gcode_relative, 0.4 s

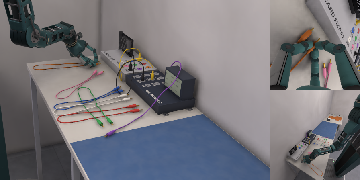R 538 60 16, 60 -39 -69, -18 -91 36, 8, tips 0 -14 151, 8 4 150, -12 7 152. Base. Camera -589 -1072 677, 71 54 -45, 63 -77 6

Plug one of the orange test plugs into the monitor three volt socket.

G91 G1 X3.0 Y-0.6 Z30.4 A0.0 B0.0 C2.0 S5.8
M100 (middle) -1.5 0.9 0.6
